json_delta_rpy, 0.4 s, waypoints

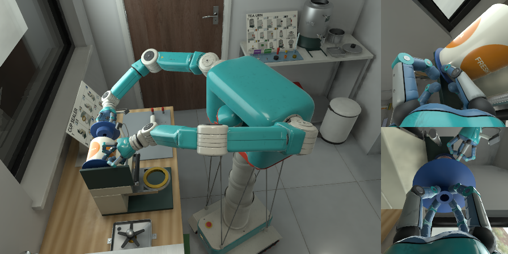R 567 -323 305, 41 91 0, 65 -29 70, 25, tips 0 -19 122, 19 0 123, 0 19 123, -19 0 122. L 625 -106 360, 88 -27 -39, -31 -95 -5, 6, tips 0 0 123, 19 0 91, 0 -19 91, -19 0 91. Base. Camera 660 670 1190, -34 -63 -70, -87 49 -3

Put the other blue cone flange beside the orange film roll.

{"right": {"position": {"x": 3.0, "y": 5.2, "z": 0.0}, "rotation": {"roll": 0.7, "pitch": -0.6, "yaw": 0.0}, "grip": 0.09, "thumb": {"thumb_x": 0.0, "thumb_y": 19.7, "thumb_z": -10.9}, "index": {"index_x": -30.8, "index_y": 0.0, "index_z": -19.9}, "middle": {"middle_x": 0.0, "middle_y": -29.8, "middle_z": -18.9}, "ring": {"ring_x": 29.8, "ring_y": 0.0, "ring_z": -18.7}}, "left": {"position": {"x": 3.0, "y": 1.4, "z": -8.0}, "rotation": {"roll": 0.2, "pitch": 0.6, "yaw": 0.1}, "grip": 0.09, "thumb": {"thumb_x": 0.0, "thumb_y": 5.2, "thumb_z": 2.9}, "index": {"index_x": 0.1, "index_y": 0.0, "index_z": -0.1}, "middle": {"middle_x": 0.0, "middle_y": 0.1, "middle_z": -0.2}, "ring": {"ring_x": -0.1, "ring_y": 0.0, "ring_z": -0.1}}, "base": {"forward": 0.3, "left": 0.0, "turn_left": 0.0}}
